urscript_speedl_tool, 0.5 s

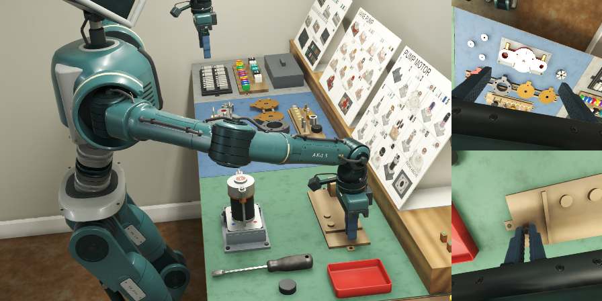R 235 816 1150, 1 100 0, -9 0 100, 9. L -109 543 1815, 0 100 0, -16 0 99, 110. Base. Camera 845, -3 45 89, 100 8 0

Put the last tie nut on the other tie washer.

speedl(in_tool([0.051, 0.028, -0.081, -0.01, -0.01, -0.84]), a=5) # right
rq_move(239) # right
speedl(in_tool([0.000, 0.000, 0.000, 0.00, 0.00, 0.00]), a=5) # left
rq_move(0) # left
set_base([0.000, 0.000, 0.000])
